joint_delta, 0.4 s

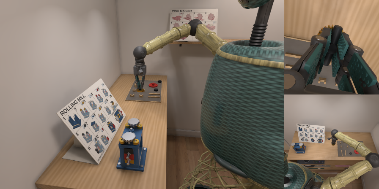R joints 118 39 62 115 105 73 -44, 663 -110 171, 1 0 -100, 93 38 1, 14. Torso joints 656. Base. Camera 43 771 624, 51 -74 -44, -83 -56 -1

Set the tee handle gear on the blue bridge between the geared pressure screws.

R507410546535530490609487
